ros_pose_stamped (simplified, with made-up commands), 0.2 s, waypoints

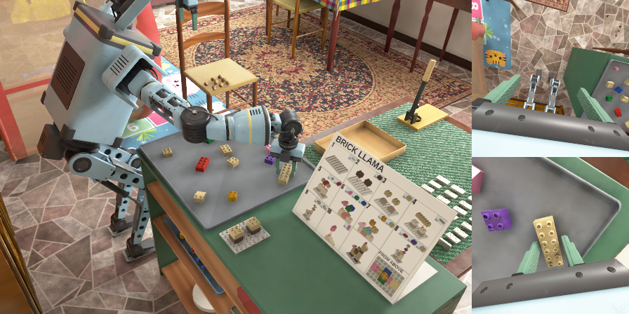R 395 -745 26, 0 0 -100, 62 -79 0, 43. L 432 17 317, 0 0 -100, 0 -100 0, 110. Base. Camera -405 -1649 1036, 43 66 -62, 84 -55 0
right_pose: {position: {x: 0.3947, y: -0.7455, z: 0.0259}, orientation: {x: 0.945, y: 0.327, z: 0.001, w: 0.000}}
right_gripper: {position: 0.0431}
left_pose: {position: {x: 0.4318, y: 0.0170, z: 0.3170}, orientation: {x: 1.000, y: 0.000, z: 0.000, w: 0.000}}
left_gripper: {position: 0.1100}
base: {forward: 0.0000, left: 0.0000, turn_left: 0.000}

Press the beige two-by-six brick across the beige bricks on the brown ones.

right_pose: {position: {x: 0.3948, y: -0.7454, z: 0.0255}, orientation: {x: 0.945, y: 0.327, z: 0.000, w: 0.000}}
base: {forward: -0.0003, left: 0.0000, turn_left: 0.000}
